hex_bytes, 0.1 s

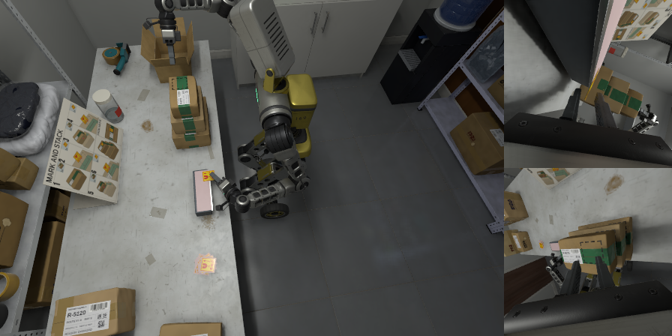R -317 767 924, 1 86 -50, -19 50 85, 28. L -145 1084 528, -65 23 72, -26 -96 7, 27. Base. Camera 1138, 3 88 47, 100 -3 0

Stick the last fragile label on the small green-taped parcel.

800800800800800800BF97FF8008007FB80D7FCC23800800800
